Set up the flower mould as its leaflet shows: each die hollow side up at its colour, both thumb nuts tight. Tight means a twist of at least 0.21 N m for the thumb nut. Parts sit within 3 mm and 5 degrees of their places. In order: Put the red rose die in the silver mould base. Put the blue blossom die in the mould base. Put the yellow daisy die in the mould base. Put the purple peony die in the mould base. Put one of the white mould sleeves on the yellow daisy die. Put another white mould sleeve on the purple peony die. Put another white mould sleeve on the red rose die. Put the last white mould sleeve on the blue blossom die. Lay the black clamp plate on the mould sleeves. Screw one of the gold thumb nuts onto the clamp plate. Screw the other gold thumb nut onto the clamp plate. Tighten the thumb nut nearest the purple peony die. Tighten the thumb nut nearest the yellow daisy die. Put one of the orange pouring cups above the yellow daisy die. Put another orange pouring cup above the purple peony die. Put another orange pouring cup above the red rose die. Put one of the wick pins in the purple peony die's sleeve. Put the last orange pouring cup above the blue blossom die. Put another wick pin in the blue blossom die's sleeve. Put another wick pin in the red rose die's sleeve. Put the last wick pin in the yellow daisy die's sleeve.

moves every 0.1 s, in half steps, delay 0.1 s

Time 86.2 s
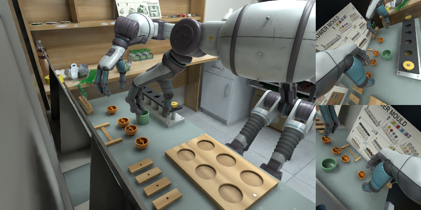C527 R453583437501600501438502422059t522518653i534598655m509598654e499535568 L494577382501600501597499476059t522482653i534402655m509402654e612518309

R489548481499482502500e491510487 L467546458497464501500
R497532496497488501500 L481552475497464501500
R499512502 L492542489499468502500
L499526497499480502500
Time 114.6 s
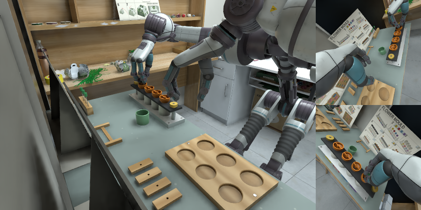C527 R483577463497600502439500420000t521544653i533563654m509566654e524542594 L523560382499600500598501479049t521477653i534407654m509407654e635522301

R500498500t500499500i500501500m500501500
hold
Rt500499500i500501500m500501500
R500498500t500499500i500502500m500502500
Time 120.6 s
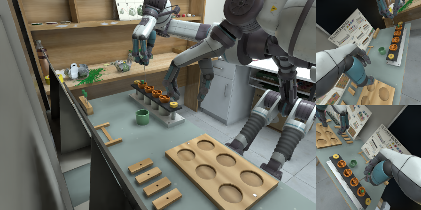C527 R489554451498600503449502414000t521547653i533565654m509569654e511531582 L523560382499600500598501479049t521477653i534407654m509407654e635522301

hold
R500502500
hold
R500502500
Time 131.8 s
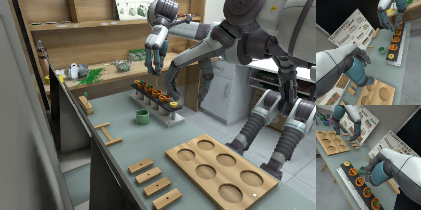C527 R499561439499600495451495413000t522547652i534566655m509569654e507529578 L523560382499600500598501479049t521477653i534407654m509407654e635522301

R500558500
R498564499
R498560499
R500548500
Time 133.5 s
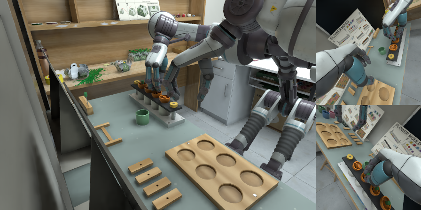C527 R499576439499600495451495413004t521545653i534569655m509570654e509532580 L523560382499600500598500479049t521477653i534407654m509407654e635522301

R482468500500494500500t500490500i499514499m500512500
R461460499502488501500t500490500
R428468497502484501500t500494500i500506500m500505500
R405482494503480499500t500498500m500501500
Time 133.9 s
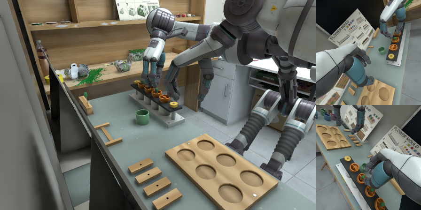C527 R494569439499600495456495410027t521534653i533582654m509582654e508531579 L523560382499600500598501479049t521477653i534407654m509407654e635522301

R392492495503480499500e480498477
R389494496502480501500
R391498496502480501500
R391496496502480501500
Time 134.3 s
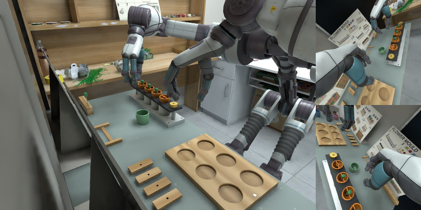C527 R472568438500600497470497405029t521534653i534582654m509583654e504530573 L523560382499600500598500479049t521477653i534407654m509407654e635522301

R392500495502480501500
R392502495502480501500
R392504495502480501500e464492445
R393506496502480501500
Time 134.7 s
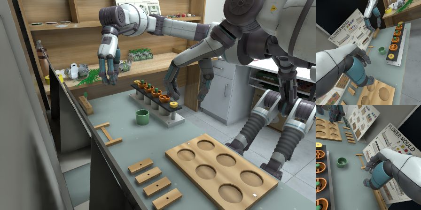C527 R449568437501600498484498401029t521534653i534582654m509583654e497527564 L523560382499600500598500479049t521477653i534407654m509407654e635522301

R401510495502480501500
R411512495503480504500
R433518497503482504500
R457520497502486501500
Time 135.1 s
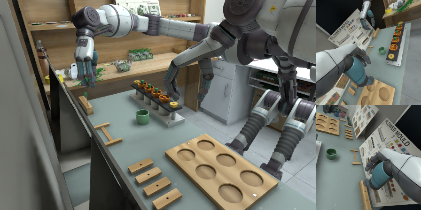C527 R429570437501600500499500400029t521534653i534582654m509583654e490526552 L523560382499600500598500479049t521477653i534407654m509407654e635522301

R479514499502492501500
R494504499
hold
R502500501
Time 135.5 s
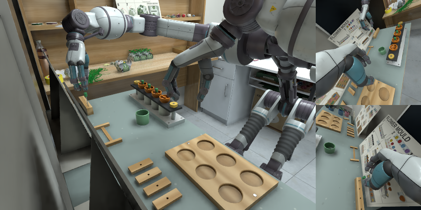C527 R425572436501600500504500400029t521534653i534582654m509583654e489526549 L523560382499600500598500479049t521477653i534407654m509407654e635522301

R500502500t500501500i500499500m500498500
R499514502t500504500i500496500m500495500
R499526502
R499534502t500504500i500496500m500495500
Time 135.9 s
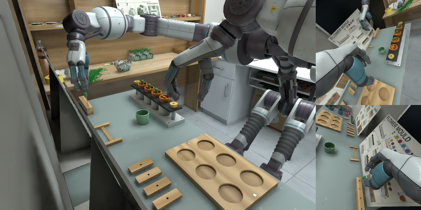C527 R425574437500600501504501400024t521536653i534580654m509579654e489526549 L523560382499600500598501479049t521477653i534407654m509407654e635522301

R497532501499500502500t500503500i500496500m500495500
R500526500t500503500i500496500m500495500
R500518500t500503500i500496500m500495500
Rt500503500i500495500m500495500
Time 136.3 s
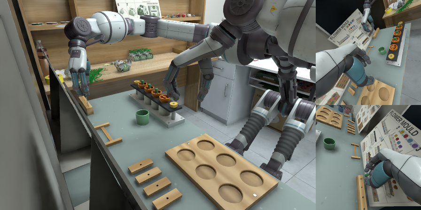C527 R425580437500600500504500400014t521540653i534575654m509573654e489528550 L523560382499600500598500479049t521477653i534407654m509407654e635522301

Rt500503500i500495500m500495500
Rt500503500i500495500m500495500
Rt500503500i500495500m500495500
Rt500503500i499495500
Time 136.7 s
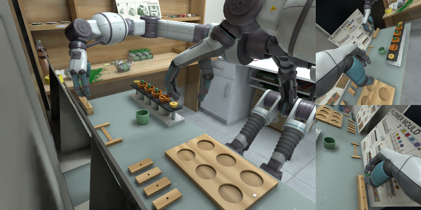C527 R425581437500600500504500400005t522543653i534569655m509567655e489528550 L523560382499600500598501479049t521477653i534407654m509407654e635522301

Rt500501500i499499500m500499500
Rt500504499i499499499m499499499
Rt501508497i499497498m499497498
R500498500t501508497
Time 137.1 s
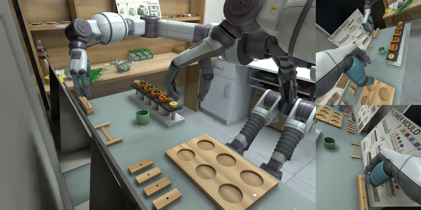C527 R425581437500600500504500400002t521544653i534568655m509565654e489528550 L523560382499600500598501479049t521477653i534407654m509407654e635522301

R500484500t501508498i499495498m500496498e498500499
R500462500e499496497
R503436499500502500500t500504500i499496499m500499500e501486498
R512416499501504498500t500504499
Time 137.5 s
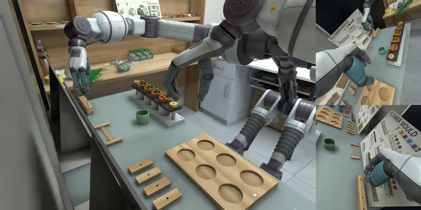C527 R425576437500600500504500400000t522546653i534568654m509563653e489527550 L523560382500600500598500479049t521477653i534407654m509407654e635522301

R535408497500508500500
R562414492502510501500t500505498i499494498m500498499
R587432490502512501500
R604452487503512499500t500506498
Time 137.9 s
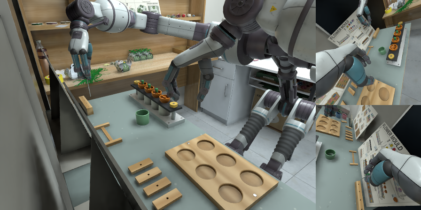C527 R434558435499600501498501400000t521546653i534568655m509564654e492521554 L523560382500600500598500479049t521477653i534407654m509407654e635522301

R613472487501512498500t501508498i499494498m500498499e520498536
R613480486501510498500m500496499e517504530
R613488486501510498500
R616490485501512498500
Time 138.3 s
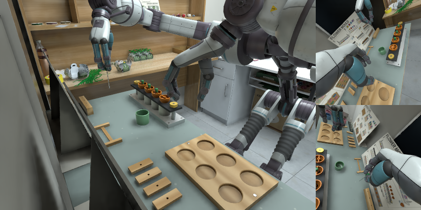C527 R457552433500600502490502401000t521547652i535568655m509562654e496521561 L523560382500600500598500479049t521477653i534407654m509407654e635522301

R618496485501512498500t501508498
R615498486499510497500
R615502486499510497500
R613504486501512498500e501496503
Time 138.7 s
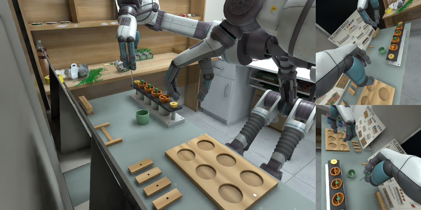C527 R481551429500600502482502402000t521547653i535568655m509562654e499519564 L523560382499600500598501479049t521477653i534407654m509407654e635522301

R607508485501512498500
R595512486501510498500
R573516491501510498500
R547520494501508498500
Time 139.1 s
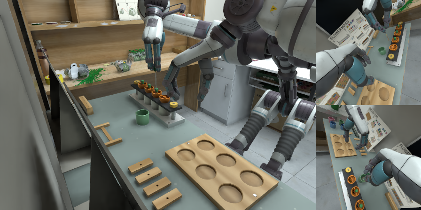C527 R502553426500600503473503404000t521547653i535568655m509562654e498517562 L523560382500600500598500479049t521477653i534407654m509407654e635522301

R523516498
R507506499500502500500
hold
hold
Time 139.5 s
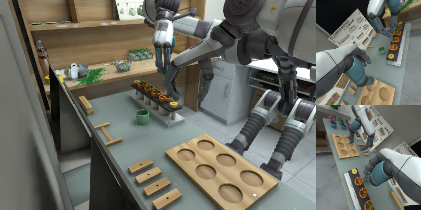C527 R507555426501600503470503405000t521547653i535568655m509562654e498516562 L523560382500600500598500479049t521477653i534407654m509407654e635522301

R500502500496500498500
R497504501494500499500
R496506503493500501500
R496508503493500501500
